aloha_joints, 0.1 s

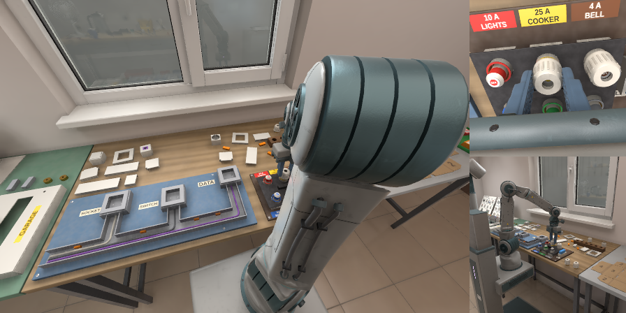R joints 73 -1 41 126 -2 59 153, 331 -177 73, -8 1 -100, -8 -100 0, 32. Torso joints 355. Base. Camera 1 125 550, 68 -22 -70, -31 -95 0
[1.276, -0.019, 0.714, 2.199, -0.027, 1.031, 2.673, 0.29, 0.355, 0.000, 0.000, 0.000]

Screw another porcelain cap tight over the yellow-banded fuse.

[1.276, -0.010, 0.713, 2.200, -0.033, 1.031, 2.695, 0.20, 0.355, 0.000, 0.000, 0.000]
